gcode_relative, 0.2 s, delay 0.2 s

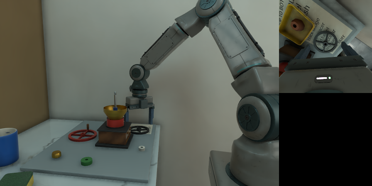R 451 -265 46, 0 0 -100, -74 -67 0, 108. Camera 258 504 316, 24 -96 -17, -97 -25 1

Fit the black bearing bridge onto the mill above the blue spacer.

G91 G1 X0.6 Y-0.7 Z-12.3
